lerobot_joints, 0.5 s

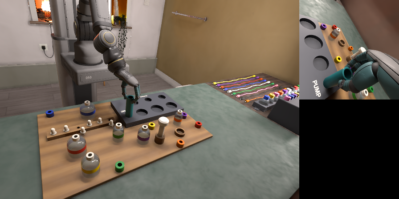R joints 6 15 -3 127 79 20 -104, 470 9 851, 2 1 -100, 92 40 2, 25, tips 13 21 104, 18 60 105, 3 57 105. Torso joints 496. Base. Camera 919 -292 1177, -64 57 -51, 60 79 13
{"j1.pos": 6.1, "j2.pos": 15.0, "j3.pos": -2.7, "j4.pos": 127.2, "j5.pos": 79.1, "j6.pos": 20.3, "j7.pos": -104.1, "grip.pos": 31, "thumb_x.pos": 13.0, "thumb_y.pos": 20.8, "thumb_z.pos": 104.3, "index_x.pos": 18.2, "index_y.pos": 59.5, "index_z.pos": 105.3, "middle_x.pos": 3.1, "middle_y.pos": 57.5, "middle_z.pos": 104.7, "t1.pos": 496.3, "forward.pos": 0.0, "left.pos": 0.0, "turn_left.pos": 0.0}

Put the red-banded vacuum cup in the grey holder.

{"j1.pos": 4.5, "j2.pos": 12.2, "j3.pos": -4.3, "j4.pos": 127.0, "j5.pos": 71.8, "j6.pos": 20.5, "j7.pos": -95.2, "grip.pos": 47, "thumb_x.pos": 13.0, "thumb_y.pos": 14.0, "thumb_z.pos": 104.3, "index_x.pos": 18.2, "index_y.pos": 64.6, "index_z.pos": 105.3, "middle_x.pos": 3.1, "middle_y.pos": 64.3, "middle_z.pos": 104.6, "t1.pos": 496.4, "forward.pos": 0.0, "left.pos": -0.2, "turn_left.pos": 0.0}
